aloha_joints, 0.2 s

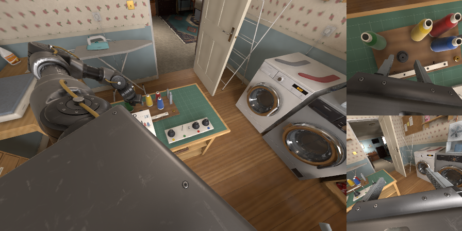R joints -36 26 40 136 -41 7 -133, 371 -360 1135, 88 47 -7, 47 -88 0, 110. L joints 67 90 -108 107 -37 -28 -43, 343 626 940, 28 23 -93, 62 -78 -1, 55. Torso joints 892. Base. Head 43 54. Camera 103 50 1578, 43 40 -81, 68 -73 0
[1.173, 1.568, -1.877, 1.876, -0.644, -0.482, -0.745, 0.50, -0.624, 0.458, 0.697, 2.372, -0.715, 0.114, -2.314, 1.00, 0.892, 0.000, 0.000, 0.000, 0.748, 0.945]

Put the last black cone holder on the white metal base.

[1.094, 1.499, -1.927, 1.798, -0.506, -0.481, -0.766, 0.50, -0.623, 0.458, 0.696, 2.372, -0.715, 0.112, -2.313, 1.00, 0.892, 0.000, 0.000, -0.001, 0.746, 0.945]
